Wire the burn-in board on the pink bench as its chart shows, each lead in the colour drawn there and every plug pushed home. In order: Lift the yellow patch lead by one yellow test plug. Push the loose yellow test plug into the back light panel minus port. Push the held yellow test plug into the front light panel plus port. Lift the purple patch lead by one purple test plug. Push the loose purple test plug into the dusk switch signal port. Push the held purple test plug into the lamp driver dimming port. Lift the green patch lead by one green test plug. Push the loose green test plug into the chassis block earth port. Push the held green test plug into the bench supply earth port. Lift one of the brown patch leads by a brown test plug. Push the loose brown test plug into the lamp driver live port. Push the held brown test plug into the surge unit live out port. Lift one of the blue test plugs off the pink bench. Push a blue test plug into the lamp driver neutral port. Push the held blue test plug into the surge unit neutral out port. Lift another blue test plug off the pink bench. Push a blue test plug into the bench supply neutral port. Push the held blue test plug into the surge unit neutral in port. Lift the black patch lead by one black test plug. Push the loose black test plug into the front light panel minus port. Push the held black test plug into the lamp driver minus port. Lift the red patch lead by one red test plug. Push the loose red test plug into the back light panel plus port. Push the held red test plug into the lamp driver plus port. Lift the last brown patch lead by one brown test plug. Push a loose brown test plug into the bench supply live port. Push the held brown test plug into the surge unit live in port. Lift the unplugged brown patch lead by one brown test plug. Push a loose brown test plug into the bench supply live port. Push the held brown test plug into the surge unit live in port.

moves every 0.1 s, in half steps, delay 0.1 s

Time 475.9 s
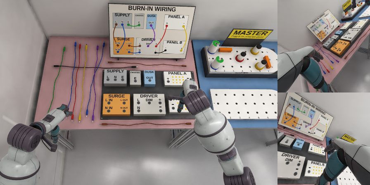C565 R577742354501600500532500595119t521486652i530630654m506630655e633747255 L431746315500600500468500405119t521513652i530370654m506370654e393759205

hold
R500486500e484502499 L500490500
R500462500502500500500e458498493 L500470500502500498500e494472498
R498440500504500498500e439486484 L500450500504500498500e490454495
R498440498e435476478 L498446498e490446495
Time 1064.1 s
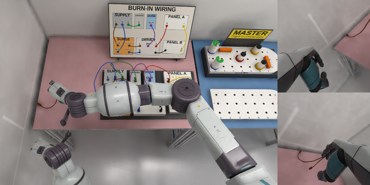C565 R424752359491594534422472556056t522520653i534596654m508596654e564698336 L409781292500600500597500476010t525464633i526420635m509446593e476790198

R506542530502500488500e489526490
R509554540504502484500e488542485
R510552542506502485500
R509548544506500485500
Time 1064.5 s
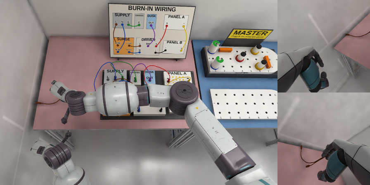C565 R425759364497594535421477556056t522520653i534596654m509596655e563702334 L409781292500600500597500476010t525464633i526420635m509446593e476790198

R511546545506500485500
R512546547504500484500i500500501
R512544549504502484500e480520484
R511540551503500486500e480530480
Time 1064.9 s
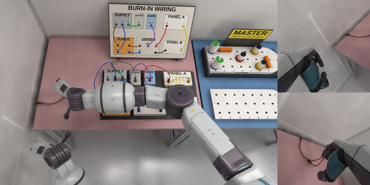C565 R428769373508592538419484556056t522520653i534596655m509596655e559705332 L409781292500600500597500476010t525464633i526420635m509446593e476790198

R511542551505500487500e480526480
R512536554506500485500m500499500
R513540552506500485500i500500499
R515540552506502485500
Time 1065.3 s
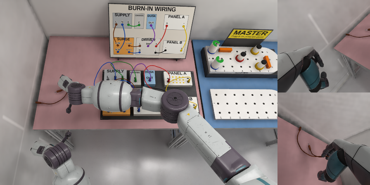C565 R431777384518590540417491556056t522520653i534596655m509596655e554709328 L409781292500600500597500476010t525464633i526420635m509446593e476790198

R511536551505500487500
R509530546504500489500
R508524537503500491500
R506514519m500501500
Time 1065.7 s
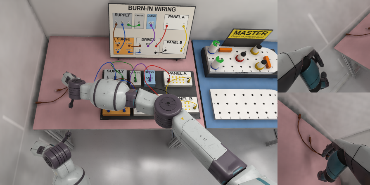C565 R434784395527587542417498556055t521520653i534596654m509595655e547710323 L409781292500600500597500476010t525464633i526420635m509446593e476790198

hold
hold
R500500500i499500500
hold
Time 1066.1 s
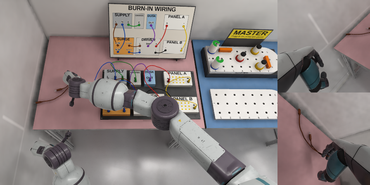C565 R435786397529585543417500556055t522520653i534596654m509596655e545711321 L409781292500600500597500476010t525464633i526420635m509446593e476790198

hold
hold
Rm500500499
hold
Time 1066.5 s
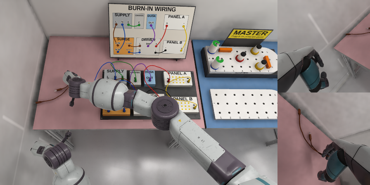C565 R435786397529585543417500556056t522520653i533596654m509596655e545711321 L409781292500600500597500476010t525464633i526420635m509446593e476790198

Ri501500500m500500501
Rt512507501i501509500m500503501
Rt546529495i502530497m500519502
Rt564555477i503557484m499556497
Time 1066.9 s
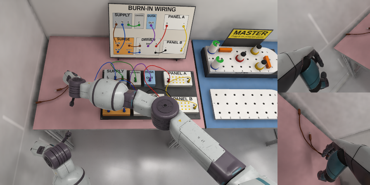C565 R435786397529585543417500556056t525521654i534598655m509596655e545711321 L409781292500600500597500476010t525464633i526420635m509446593e476790198

Rt550574455i503561474m498576481
Rt507578445i501543474m497560476
Rt483556459m498530481
Rt483527481i500509491m499515486
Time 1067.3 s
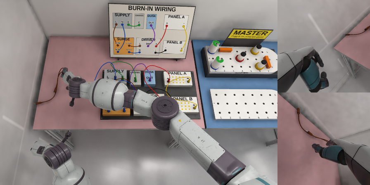C565 R435786397529586543417500556049t592600611i537666631m507674640e545711321 L409781292500600500597500476010t525464633i526420635m509446593e476790198

Ri501507493m499514485
Rt496502500m499512487
Rt498501500i500502498m500507491
Rt498501500m500502497
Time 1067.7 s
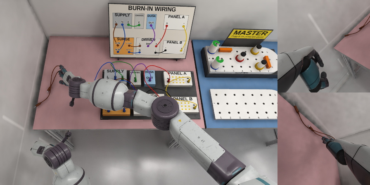C565 R435786397529585543417500556038t575627592i538677620m506694621e545711321 L409781292500600500597500476010t525464633i526420635m509446593e476790198

Rm500500499
Rm500500499
Ri500500499m500500499
hold
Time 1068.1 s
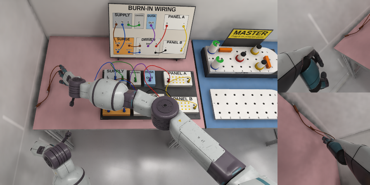C565 R435786397529585543417500556037t573628592i537678620m506692624e545711321 L409781292500600500597500476010t525464633i526420635m509446593e476790198

Rt501500500i500500499m501502495
Rm501503494
Rt501500500m500503493
Rm500503492
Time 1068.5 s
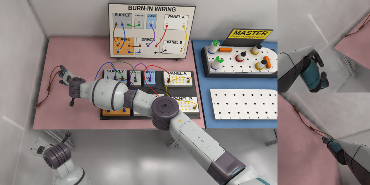C565 R435786397529585543417500556036t575627592i537677619m507690626e545711321 L409781292500600500597500476010t525464633i526420635m509446593e476790198

Rm500501494
Rm500501497
Rt498501500i500500501m500499500
Rm500499501
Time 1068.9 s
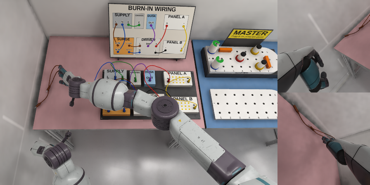C565 R435786397529585543417500556037t575627592i537677619m506693618e545711321 L409781292500600500597500476010t525464633i526420635m509446593e476790198

Rm500499502
Rm500499503
Rm500498504
Rt501500500m500497506
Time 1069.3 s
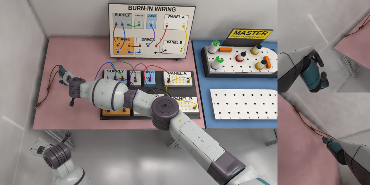C565 R435786397529585543417500556036t574628592i537677620m506692620e545711321 L409781292500600500597500476010t525464633i526420635m509446593e476790198

Rm500497505
Rm500498505
Rm500500501
Rt498500500
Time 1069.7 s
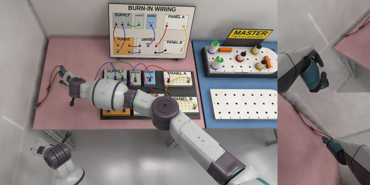C565 R435786397529585543417500556035t575627592i537677620m506689627e545711321 L409781292500600500597500476010t525464633i526420635m509446593e476790198

Rt498501500m499500500
Rm499499500
Rm500501498
Rm500501497
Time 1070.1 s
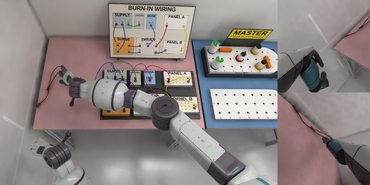C565 R435786397529585543417500556034t573628592i537677620m506687630e545711321 L409781292500600500597500476010t525464633i526420635m509446593e476790198

Rt501500500m500508489
Rm500509487
R500498500498500510500t501499500m500508488
R501494498494500523500m500503493
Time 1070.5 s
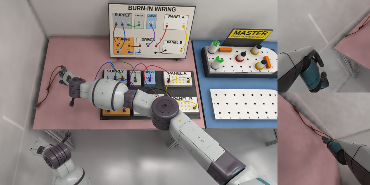C565 R435786397529585543417500556035t575627591i537677620m506688629e545711321 L409781292500600500597500476010t525464633i526420635m509446593e476790198

R504490500491498537500t498501500m500503492e577514546
R503484499488498549500m500503492e591522547
R504482500486498555500m500502494
R505482498484498556500t499500500m500505493
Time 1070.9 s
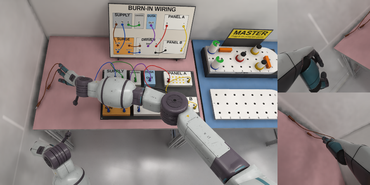C565 R434784396508592539419483556036t574628591i537677620m506692620e558713328 L409781292500600500597500476010t525464633i526420635m509446593e476790198

R510478495485498552500t501500500m500500501
R515472495488498549500t499500500m500499504
R521466495491498535500m500497507
R525464495496498518500m500497505
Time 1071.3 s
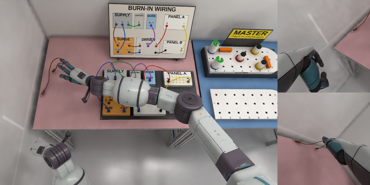C565 R434780395474592530428461558037t573628591i537677620m506694618e576724332 L409781292500600500597500476010t525464633i526420635m509446593e476790198

R526460493m500497504e542490518
R526466493m500498503e538484518
R528466493m500499502e536484518
R528464493m500499502e535486515
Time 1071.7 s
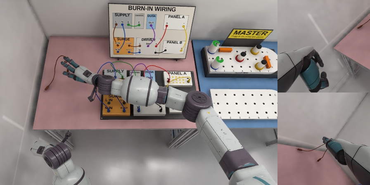C565 R439772393467590528431456558035t572628591i537677620m506690624e586724335 L409781292500600500597500476010t525464633i526420635m509446593e476790198

R528460493m500500501e535484515
R528462493e533484514
R528464493e534482512
R528464493e532482512
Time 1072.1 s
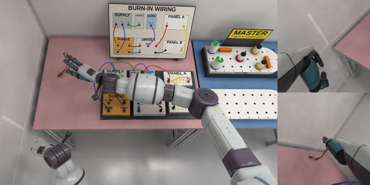C565 R445765392467590528431456558035t572628591i537677620m506689627e594722338 L409781292500600500597500476010t525464633i526420635m509446593e476790198

R525466495e530482511
R521472495m500501499e524486509
R514480497e515490506
Rm500501499e508494503
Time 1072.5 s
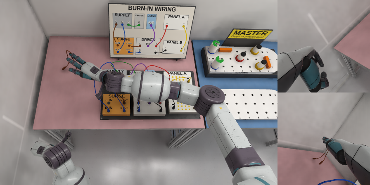C565 R450758391467590528431456558035t572628591i537677620m506689627e600719340 L409781292500600500597500476010t525464633i526420635m509446593e476790198

Rm500500499
hold
hold
hold
